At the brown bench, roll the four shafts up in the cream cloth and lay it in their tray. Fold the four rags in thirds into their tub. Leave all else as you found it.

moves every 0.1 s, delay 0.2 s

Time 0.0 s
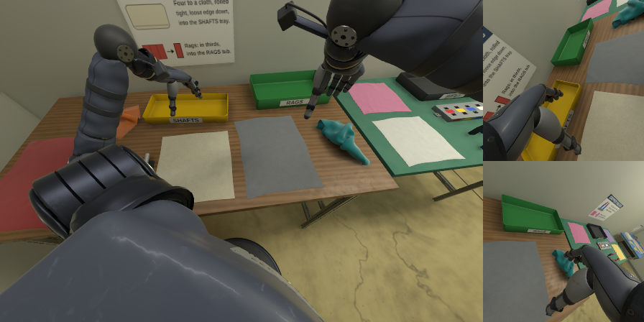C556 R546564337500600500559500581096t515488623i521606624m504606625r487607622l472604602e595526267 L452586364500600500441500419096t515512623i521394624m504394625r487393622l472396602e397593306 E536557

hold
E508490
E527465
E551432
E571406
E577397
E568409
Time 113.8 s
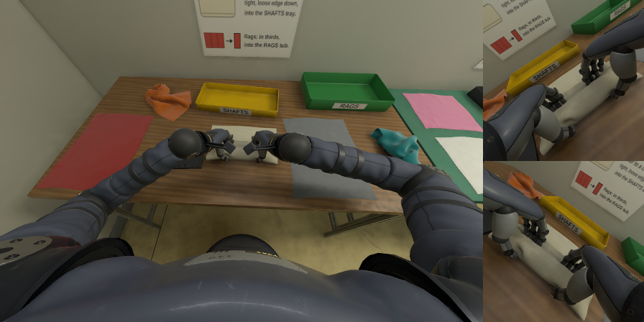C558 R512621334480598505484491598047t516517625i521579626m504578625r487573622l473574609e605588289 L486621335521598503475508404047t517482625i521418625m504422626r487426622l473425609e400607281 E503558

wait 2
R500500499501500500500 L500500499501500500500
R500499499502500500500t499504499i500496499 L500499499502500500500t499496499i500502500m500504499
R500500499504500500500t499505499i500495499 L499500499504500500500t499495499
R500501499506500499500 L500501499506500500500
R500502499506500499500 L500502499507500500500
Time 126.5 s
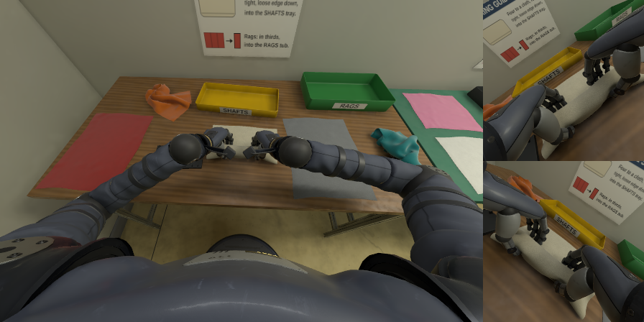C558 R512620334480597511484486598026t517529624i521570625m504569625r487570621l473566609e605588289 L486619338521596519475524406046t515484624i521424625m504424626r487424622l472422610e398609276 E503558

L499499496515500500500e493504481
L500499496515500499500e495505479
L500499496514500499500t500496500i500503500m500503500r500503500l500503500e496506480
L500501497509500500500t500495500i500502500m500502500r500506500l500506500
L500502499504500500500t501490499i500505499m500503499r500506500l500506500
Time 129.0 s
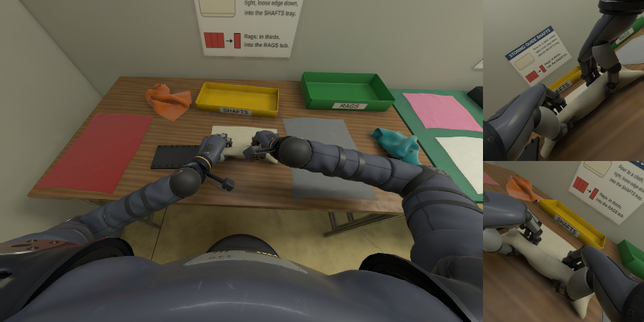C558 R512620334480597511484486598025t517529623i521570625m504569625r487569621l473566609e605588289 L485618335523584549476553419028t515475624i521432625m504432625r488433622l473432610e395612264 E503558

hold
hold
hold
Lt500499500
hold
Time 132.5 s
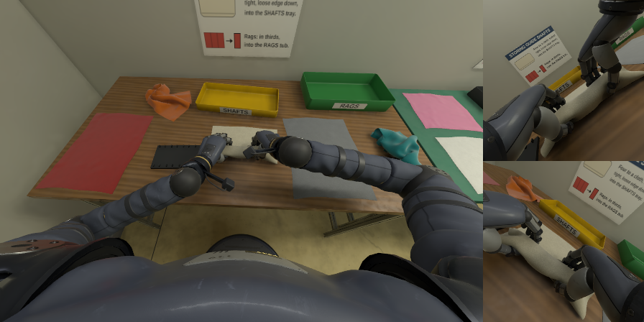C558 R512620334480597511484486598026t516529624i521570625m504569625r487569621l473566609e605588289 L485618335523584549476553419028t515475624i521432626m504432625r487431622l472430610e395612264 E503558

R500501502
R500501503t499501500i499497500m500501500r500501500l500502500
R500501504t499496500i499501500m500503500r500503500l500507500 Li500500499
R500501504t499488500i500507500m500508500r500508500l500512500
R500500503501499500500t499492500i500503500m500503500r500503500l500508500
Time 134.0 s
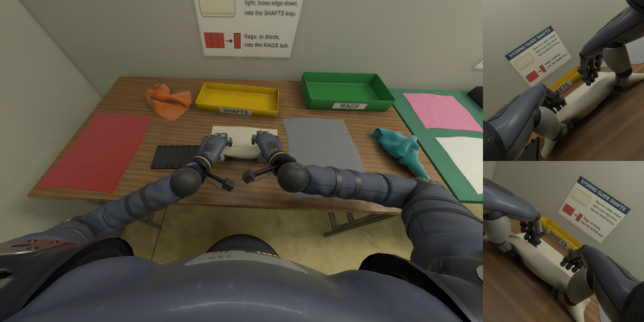C558 R512618335482587546483451586048t515516624i521578625m504579625r487579621l472581610e606595282 L485619335523584549476553419028t515474625i521431626m504432625r487431622l472430610e395612264 E503558

R500502500t501513498i500493499m500497499r500496500l500496500
Rt501510498i500495499r500497500l500497500 Lt499500500
R500501499t500502500i500496500m500496500r500496500l500496500
R500501499t499498501i500498501m500497501
Rm500497501
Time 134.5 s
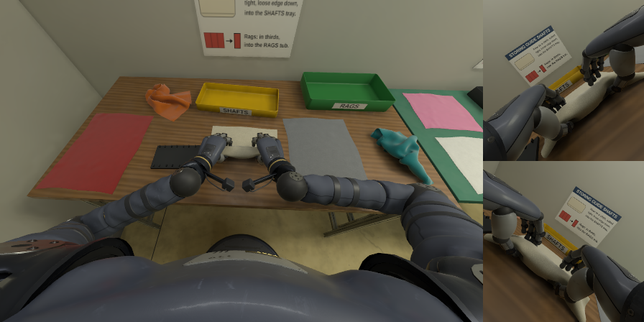C558 R512618334482584550483447583030t516528623i521571624m504574624r487571621l472573610e607596281 L485619335523584549476553419028t515475625i521431625m504432625r487431622l472430610e395612264 E503558

Rt500497501i500501501m500499501r500499500l500499500
Rt500504500i500498500m500499500r500497500l500496500
Rt501511498i500494499m500498499r500496500
Rt501515497i500491498m500496499 Lt500499499i499502500
Rt501511497i500493498r500497500l500498500
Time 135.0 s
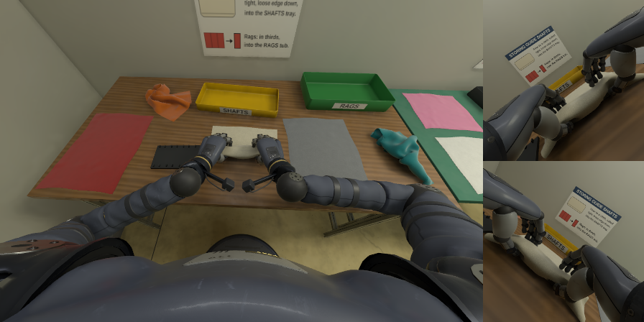C558 R512619334482584550483447583029t515526624i521569626m504571625r487567621l472569610e607596280 L485619335523584549476553419028t515475625i521431625m504432625r487431622l472430610e395612264 E503558

Rt500503500i500497500r500497500l500497500
Rt499493502i500501501m500501501 Li501500500
Li501499500
Rt499496501i500499500m500500501r500498500l500498500
Rm500499500 Lt500500501
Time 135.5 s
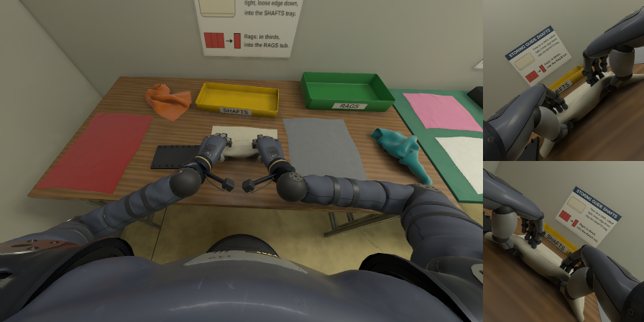C558 R512619334482584550483447583019t516533623i521565625m504567625r487563621l472565610e607596280 L485619335523584549476553419027t515474624i520433625m504432625r487431622l472430610e395612264 E503558

Rt500501500
Rm500499500r500499500l501499500
hold
Rt500501500m500499500
hold
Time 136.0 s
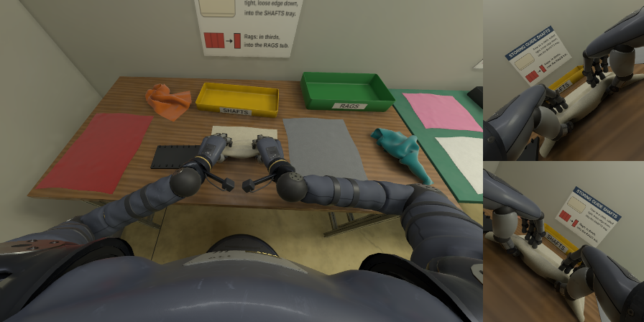C558 R512619334482584550483447583022t515529624i521564625m504567626r487561621l472563610e607596281 L485619335523584549476553419028t515474625i521432625m504432625r487431622l472430610e395612264 E503558

Rr500499500l500499500
Rt500501500i500499500m500499500
hold
hold
R500499502499500500500 L500499501498500500500t500506499i500494500m500494500r500494500l500493500
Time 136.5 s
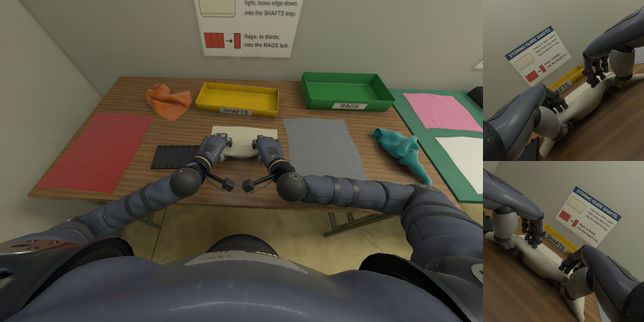C558 R512619334482584550483447583021t515529625i521564625m504566625r487560621l473561610e607596281 L485619335523584549476553419028t515474625i521432625m504432625r487431622l472430610e395612264 E503558

R500498503497500500500t500499500i500502500m500501500r500503501l500503500 L500498503497500500500t500504499i500496500m500496500r500496500l500496500
R500497504496500500500t500491500i500510500m500508500r500513501l499513500 L501497504497500500500t500512500i500489500m500489500r500489500l500489499
R500498504496500500500t500496500i500504500m500502500r500508500l500507500 L500498504496500500500t500504500i500497500m500497500r500497500l500497499
R500500505492500500500t500490500i500510500m500508500r500509500l500513500 L500499505492500501500t500509500i500491500m500491500r500492500l500491500
R500502506488500500500t500498500i500502500m500501500l500504499 L500502506488500501500t500503500i500497500m500498500r500498500l500497500
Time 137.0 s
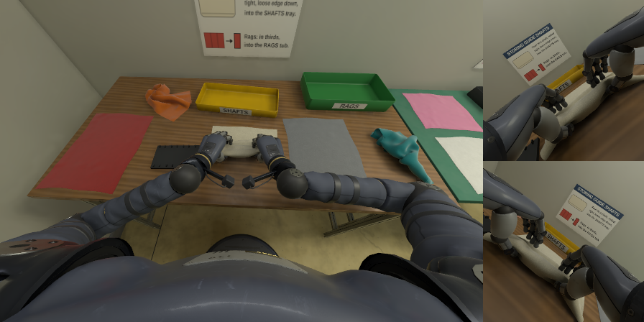C558 R512618335482586547483450585030t515525625i521569626m504570626r487567622l472569610e606595282 L486618336523586545476550417043t515482624i521424625m504424625r487423622l472421609e396611267 E503558

R501502506486500501500t500491500i500510500m500510500r500511500l500511499 L500502507486500501500t500508500i500493500m500493500r500493500l500493500
R501502506486500501500t500499500i500501500m500502500r500504500l500502500 L500503506485500501500t500504500i500497500m500497500r500497500l500498500
R501503506486500501500t500491500i500509500m500509500r500510500l500509500e499487511 L500504506486500501500t499509500i500494500m500494500r500494500l501497500
R500503505486500500500t500497500i500502500m500501500r500502500l500501500 L500504505486500501500t499507500i500498500m500498500r500497500l501498500
R500503504487500500500t500489500i500508500m500508500r500508500l500507500 L500504504487500500500t499507500
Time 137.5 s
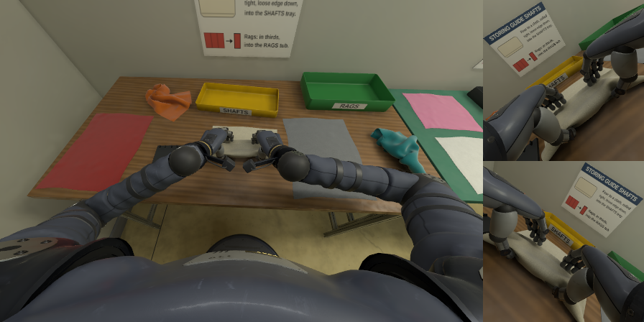C558 R512619338481594526483470594044t515518625i521577626m504577626r487577622l472579609e606590287 L486619339521595524475529408056t515488624i521417625m504417625r487416622l472414609e398608277 E503558

R500504502488500501500t499493500i500501500m500502500r500501500l500501500 L500504502488500500500t499501500r500503500l500503500
R500503499t499492499i500502499m500503499r500502500l501502500 L500504499t500492500i500503500m500502500r500506500l500507500
Rt499499500i500497500m500498500r500497500l501497500 Lt501487500i499506501m500503500
R500502497t500507500i500498500m500498500r500494500l500495500 L500503497
R500502498t501515499i500495500m500497500 L500504496i500507500
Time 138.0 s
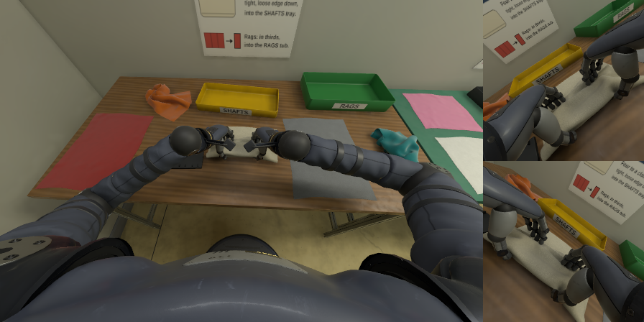C558 R513620338480598509484488598056t515512625i521582625m504582625r487583622l472585610e605587290 L486620340521597507475512404064t515492624i521413625m504414625r487417622l473416610e401607282 E503558

R500502498t502522497i500491499m500495499l500497500 L500505497t499493499m500503500
R500502499501500500500t501520496i500489499m500494499r500497499l500497500 L500507498500500501500t499495500m501504500r500501500
Rt501516497i500489499r500497500l500497500 L500506498t499496499i499505500m501505500r500503500l500502500
Rt500510498i500491499r500496500l500496500 Lt499496499i499505500
Rt499502500i500494500m500496500l500497500 Lt499496499i499505500
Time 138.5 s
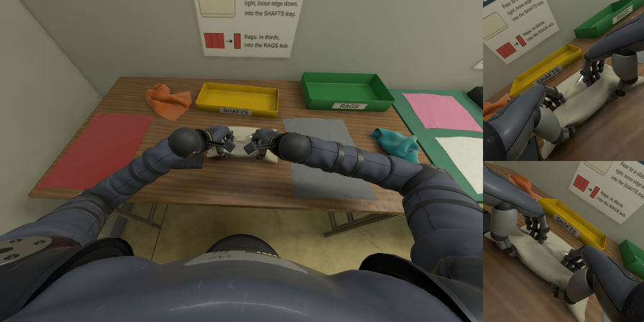C558 R512620337480597510484487598042t516523624i521580625m504579625r487576622l472578610e605587290 L486619339521597509475514404053t516483624i522416625m504414625r487420622l473419609e400607281 E503558

Rr500496500l500497500 Ll500501500
Rt499501500m500497500r500498499 Lt500495500i500504500m500505500l500501500
Rt499500500m500498500r500499500l500497500 Li500505500m500504500r500502499l500502500
Rt499499500r500499500 L500506499t500497500i500505500m500504500l500502500
Rr501500500 Lt500497500i500505500m500504500l500503500
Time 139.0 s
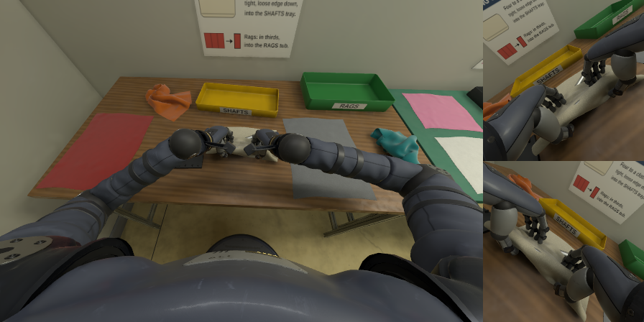C558 R513621337480597510484487598034t516526623i521574625m504575625r487572622l472574610e605588290 L486619339521597510475515404046t515479624i521419625m504418625r487422622l473421609e400607281 E503558

Rt500498501r500499500l500499500 Li500506500
Lm500504499
R500497501t500495501i500502500m500502501r500502500l500503500 L500504500t500501500i499503500m500503499r500498500l500498500
R500495502t500494500r500504500l500505500 L500502500t499506500i499500500m500501499r500496500l500495500
R500494503499500500500t500485500i500511500m500511500r500512500l500515500 L500500501497500500500t499516500i499492500m500493500r500489501l500487500
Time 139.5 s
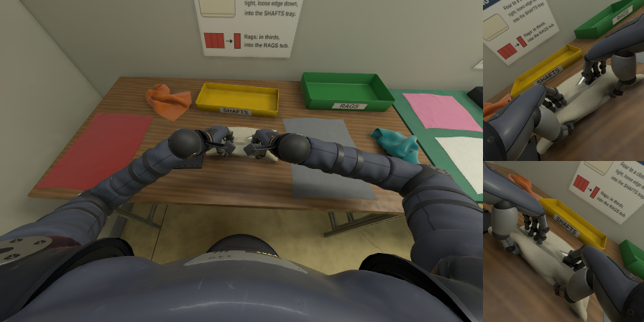C558 R512621337480597510484487598034t515525624i521574625m504574625r487571622l472571610e605587290 L486619339521597510475515404042t516477624i522421625m504419625r487424621l473424609e400607281 E503558

R500494502t500495500i500502500m500502500r500504500l500506500 L500498502t500509500i500498500m500499500r500496500l500494500
R500494501499500500500t500490500i500508500m500508500r500510500l501510499 L500495502498500500500t500512500i500490500m500492500r500491500l501494500
R500494501499500500500t500497500i500502500m500502500r500503500l501502499 L500493501t500504500i500497500m500499500r500498500l500498500e500494508
R500493501498500500500t500489500i500510500m500510500r500511500l500509499 L500492501499500501500t500508500i500493500m500493500r500493500l500496499e500494508
R500493501498500500500t500497500i500502500m500502500r500502500l500502500 L500493501498500501500t500503500i500499500m500498500r500498500l500497499
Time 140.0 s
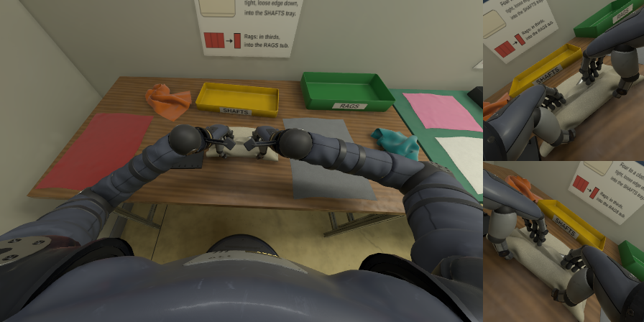C558 R513618338480598508484489598055t515512624i521582626m504582626r487583622l472585610e605586291 L486618339521598506475511404062t515491624i521414625m504414625r487414622l473412610e401606283 E503558

R500493501t500492500i500507500m500508500r500508500l500504499 L500493501t500505500i500495500m500495500r500495500l500494498
R500493501498500500500t499493500l500503499 L500493501498500500500i500497500
R502489502495500500500t499492500 L498489503495500500500t500503500
R505486504491500500500t499494500l500501500 L496485505492500500500
R507484505490500501500l500501500 L494484505490500500500
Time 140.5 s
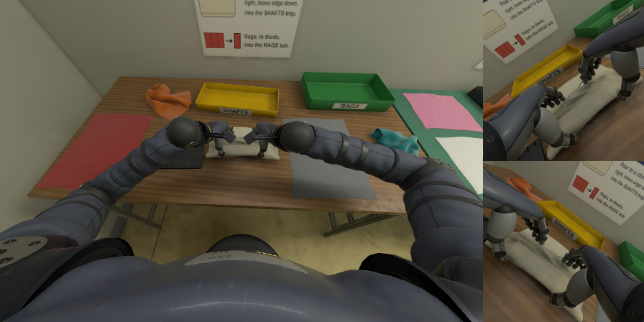C558 R512614338480598505484491598072t515504625i521591626m504591626r487592622l472591608e604584292 L486614339520598503475508403074t515497624i521408625m504409625r487408622l473407608e402604286 E503558

R507483504490500501500t500497499l500501500 L494483505489500500500
R507482504490500500500t500498499 L494483504490500501500
R506483504490500500500t500499499e500484508 L495484504491500501500
R503490502 L497490503494500500500
R501496501498500500500t500500499
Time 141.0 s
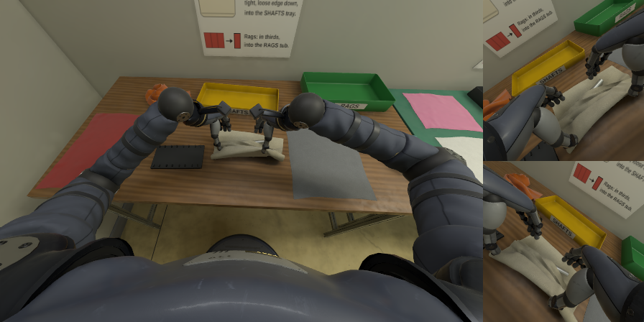C558 R516606340479597489484508598078t515499624i521592626m504592626r487593622l472593608e605578296 L483606341520597486475491404076t515499624i521408625m504408625r487408622l473406607e404598294 E503558

hold
Rt500501500
hold
hold
Rt500501501
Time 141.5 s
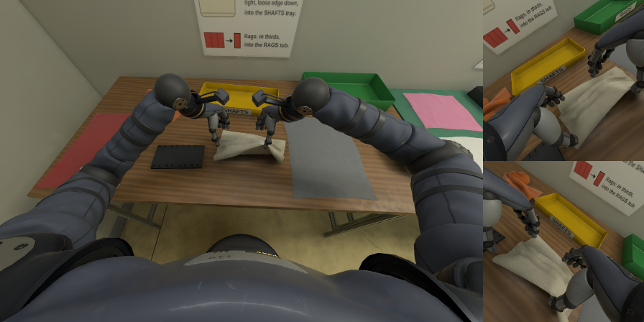C558 R516603340479596483484513598077t515500624i521592626m504592626r487593622l472593608e605574297 L482603342520596481475486404076t515499624i521408625m504408625r487408622l473406607e405597296 E503558

Rt500496501i500505500m500504500r500504500l500505498
R501502500m500505500
R501504501t500496500i500505500r500504500
R501504501t500494500i500506500m500506500r500506500l500505498
R501504501t500494499i500506499m500506499r500506500l500505498
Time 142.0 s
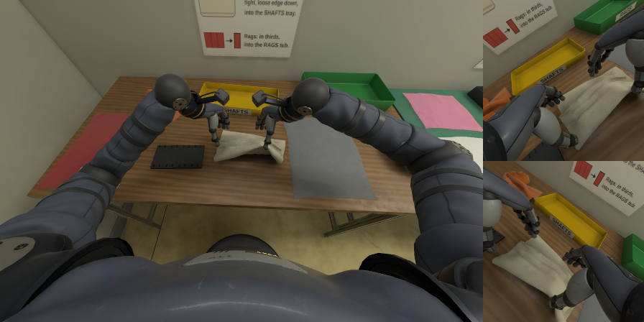C558 R516604340479596483484513598084t515497625i521596626m504596626r487596622l472597606e605575297 L482603342520596481475486404076t515499624i521408625m504408625r487408622l473406607e405597296 E503558

R501504501t500491498i500506498m500508499r500507500l500506497
R501504501499500500500t500495499m500506500r500506500
R500506501495500500500t500497499
R500507500492500501500
R500508499491500501500
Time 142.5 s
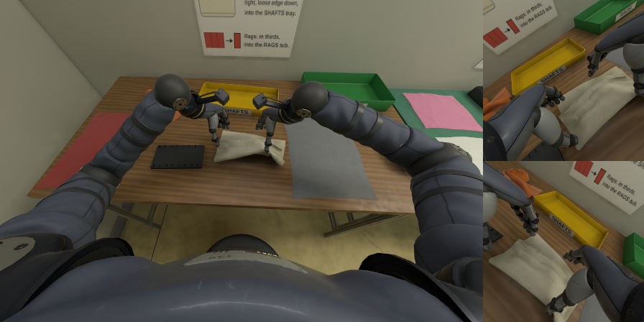C558 R517606341479596482484515598096t515488623i521601626m504606625r487606622l472604603e605576297 L482603342520596481475486404076t515499624i521408625m504408625r487408622l473406607e405597296 E503558

R500508499491500500500
R500508499491500500500
R500507499491500501500
R500504499
hold
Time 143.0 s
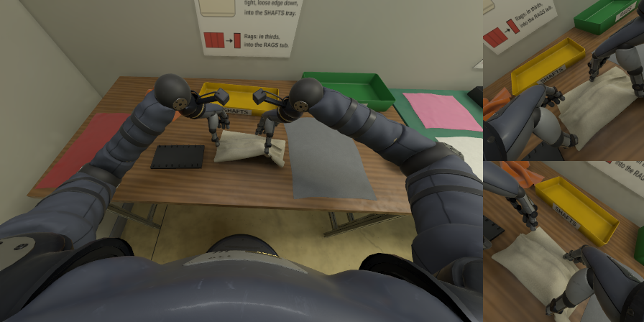C558 R517610340478591466484531594096t515488623i521601626m504607625r487607622l472604602e602577298 L482603342520596481475486404076t515499624i521408625m504408625r487408622l473406607e405597296 E503558

hold
hold
hold
hold
hold
hold
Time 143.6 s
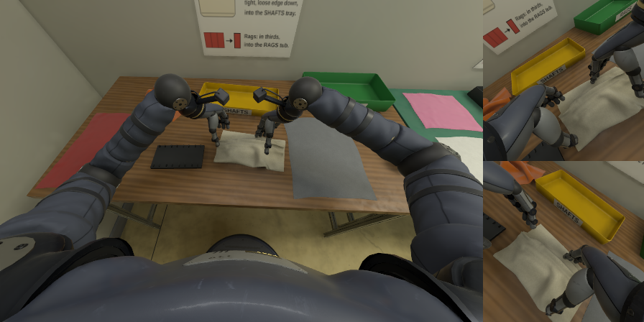C558 R517611340478590464483533593096t515488623i521601626m504607625r487607622l472604602e602577298 L482603342520596481475486404076t515499624i521408625m504408625r487408622l473406607e405597296 E503558

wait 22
R508500499505503496500t500504501i500501500m500498500r500498500l500499501 L498504500503500503500t500497500i500502500m500502500r500501500l500501501
R516500499511506492500t500512502i500494500m500490500r500490500l500494503 L497508500507501505500t500496500m500501500r500506500l500506502
R519500499514507491500t500516502i500491500m500488500r500488500l500492504 L497510499508501506500t500491500i500504500m500502500l500506502
R519500499513507491500t500514501i500490500m500489500r500490499 L497510499508500506500i500507500m500507500r500506500
R518500499513507491500t500511500i500491500m500488500r500490499l500495503 L497511500508500506500t500489500i500512500m500512500r500506500l500506500
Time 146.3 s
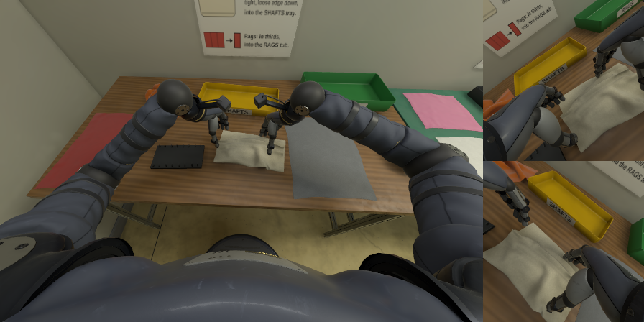C558 R522611340484596477493522597084t515498625i521595626m504598625r487598622l472599605e606576296 L481606342514598488475492403070t515494624i521410625m504409625r487412622l473411609e404597295 E503558

R518501499513507490500t500510500i500490500m500488500r500489500l500491503 L496511500508500507500i500513500m500512500r500508500l500509500
R518501499513507490500t500512500i500491500m500488500r500487500 L496511500508500507500t500490500i500511500m500512500r500512500l500511500
R517501499513506492500t500511500i500491500m500488500r500488500l500487501 L497511499508500506500t500497500i500501500m500501500r500507500l500506500
R511505499508504495500t500509500i500490500m500489500r500488500 L498510499t500500501i500502500m500502500r500502500l500501500
R504509500t500501499i500498499m500499499r500494500l500493498 L499509500502501501500t500498500i500502500m500503500r500502500l500502500
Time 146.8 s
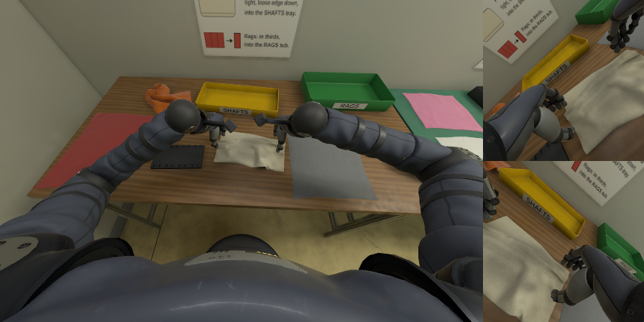C558 R533611341498600503507498600049t515516625i521581626m504580626r487580621l473584611e609576292 L478612342502600503475503403041t515481624i521426625m504425625r487425622l473423609e402599292 E503558

R500511500t501513497i500491498m500496499r500496500l500495499e500501499 L500509501i500503500m500502500
R499511500t500501500i500497500m500499500 L500510500500500500500m500502500
R500510500t500511498i500491499m500494499l500498500 L500509500t500497500i500502500
R500510499t499496501i500501500m500498500 L500508499t500493499i500504500m500502500
R500506500i500501500 L500505500t500498500i500501500m500501500
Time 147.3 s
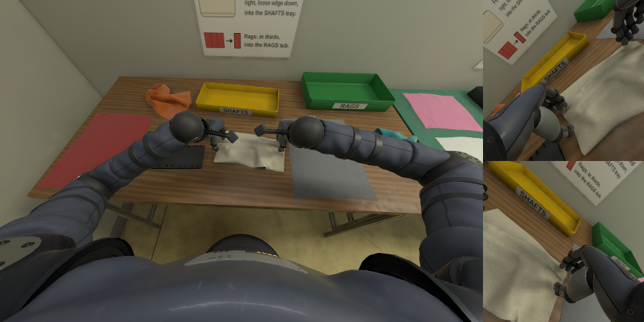C558 R534617341500600505508495600032t515525624i521571625m504573625r487573622l472575609e610578291 L478617343501600505475505403037t515479624i521428625m504427625r487427622l473425609e401600290 E503558

Lt500501500i500499500
hold
hold
R500501500 L500501500
R500503500 L501503500t500501500
R500504499 L502504500
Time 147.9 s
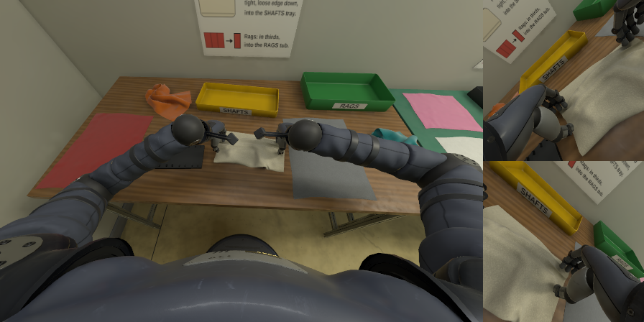C558 R534619341500600505508495600035t515522624i521572625m504572625r487573622l473575609e610578291 L478619343501600505475505403035t515478624i521428625m504428625r487427622l473425609e401601289 E503558

R500504499 L502503500
R500503500 L501503500
R500503500 L501503500
R499504499 L502503500
R499504499i500501500m500501500r500497500l500498500 L502503500r500503500l500503500
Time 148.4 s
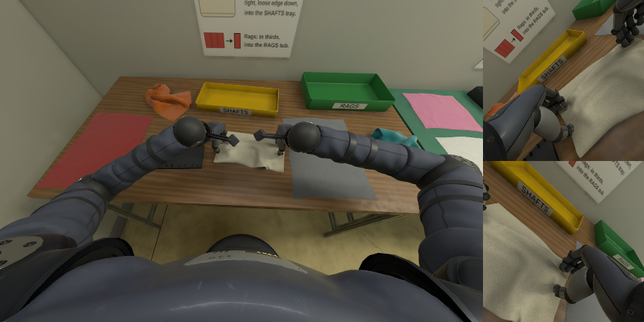C558 R534620341500600505508495600035t515522624i521572625m504572625r487573622l473575609e609579290 L479621343501600505475505403036t515479624i521428625m504428625r487427622l473425609e401602289 E503558

R500502500t501507499i500497500m500499500r500494500l500495500 L501502501t501492499i500504500m500502500r500506500l500506500
R500502502t502516497i500492499m500496500 L501502502t502482496i500509498m500504499
R500502503501500500500t503526492i500487497m501493498 Lt503472492i500514496m500507498
R500501503t503528490i500485496m501491498r500497500l500497500 L501501503501500500500t503473490i499515495m500509497r500503500l500503500
Ri499488497m500492498r500496500l500496500 Lt502483493i499511497m500508498r500504500l500504500
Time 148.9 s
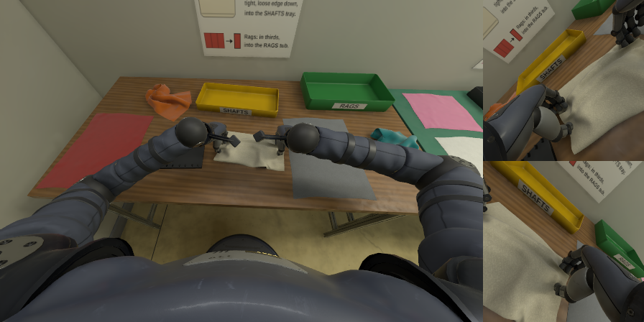C558 R533621341500600505508495600021t516532623i521567625m504570625r487568622l472570609e609580290 L480621343501600505475505403020t516467622i521434624m504430625r487432622l472430610e402602289 E503558

R501499501501500500500t501507498i499494499r500496500l500495500 L500500501501500499500t501492498i500507499r500505500l500505500
R500499502t500504499m500497500r500495500l500495500 L500500502t501494499m500503501r500504500l500504500
R500500502501500500500t500502500r500496500l500495500 L500500502501500500500i500508498m500503500r500504500l500504500
R500500503t500500501i500495499m500499501r500496500 L501500502t500496499i499508498m500503500r500504500l500504500
R501500502501500500500t500502500i500494498m500498500l500497500 L501500502501500500500t500498500m500502500r500504500l500504500
